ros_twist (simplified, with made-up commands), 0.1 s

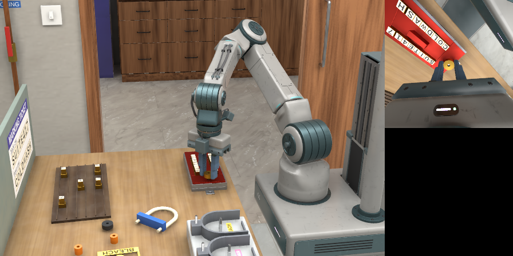R 343 15 49, 0 0 -100, -73 68 0, 25. Base. Camera 578 1313 737, -13 -91 -39, -99 14 0

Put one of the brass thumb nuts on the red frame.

twist: {linear: {x: 0.000, y: 0.000, z: 0.000}, angular: {x: 0.00, y: 0.00, z: 0.00}}
gripper: {position: 0.016}
cmd_vel: {linear: {x: 0.000, y: 0.000}, angular: {z: 0.00}}
